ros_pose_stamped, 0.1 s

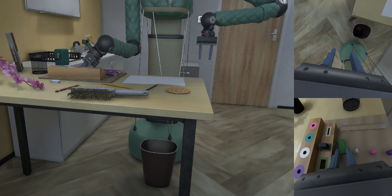R 662 -372 768, 15 -70 -70, -98 -21 0, 20. L 383 292 842, 0 0 -100, 0 -100 0, 46. Base. Camera 1739 190 958, -95 -17 -27, -18 98 2
right_pose: {position: {x: 0.6623, y: -0.3723, z: 0.7677}, orientation: {x: 0.717, y: -0.581, z: 0.299, w: 0.243}}
right_gripper: {position: 0.0197}
left_pose: {position: {x: 0.3827, y: 0.2918, z: 0.8415}, orientation: {x: 1.000, y: 0.001, z: -0.002, w: 0.002}}
left_gripper: {position: 0.0456}
base: {forward: 0.0000, left: 0.0000, turn_left: 0.000}

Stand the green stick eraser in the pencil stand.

right_pose: {position: {x: 0.6622, y: -0.3721, z: 0.7876}, orientation: {x: 0.712, y: -0.589, z: 0.300, w: 0.235}}
right_gripper: {position: 0.0000}
left_pose: {position: {x: 0.3826, y: 0.2916, z: 0.8417}, orientation: {x: 1.000, y: 0.001, z: -0.002, w: 0.003}}
